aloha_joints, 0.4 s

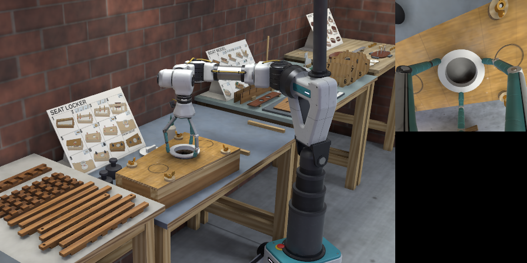R joints 92 45 -77 99 -91 101 69, 523 -156 122, -1 0 -100, -96 27 1, 118, tips 0 -64 199, 57 33 200, -57 33 199. Torso joints 279. Base. Camera 1268 1604 971, -38 -84 -37, -91 41 1
[1.599, 0.790, -1.352, 1.736, -1.593, 1.755, 1.210, 0.67, 0.000, -0.064, 0.199, 0.057, 0.033, 0.200, -0.057, 0.033, 0.199, 0.279, 0.000, 0.000, 0.000]

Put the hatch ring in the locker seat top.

[1.586, 0.791, -1.356, 1.739, -1.603, 1.743, 1.210, 0.59, 0.000, -0.049, 0.199, 0.039, 0.022, 0.200, -0.039, 0.020, 0.199, 0.279, 0.000, 0.000, 0.000]
